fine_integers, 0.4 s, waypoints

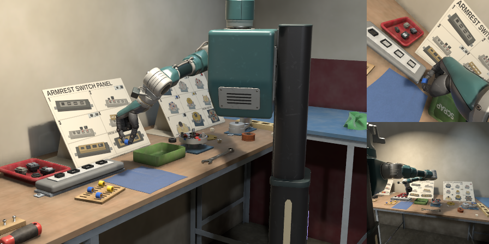R 442 -182 115, 0 4 -100, 98 -22 -1, 2, tips 14 35 124, 16 59 125, 7 45 65, -10 41 58, -22 41 52. Base. Camera -148 1330 515, 25 -95 -21, -97 -26 0
44165,-18219,11493,-24319,-19409,-449,225,1448,3458,12424,1566,5906,12538,681,4462,6480,-1029,4146,5777,-2180,4134,5229,0,0,0

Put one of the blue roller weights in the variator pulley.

39873,-32253,11587,-24687,-18390,-886,23,1495,4280,12163,1643,5196,12326,677,4470,6475,-1050,4163,5765,-2148,4138,5212,-2,3,0
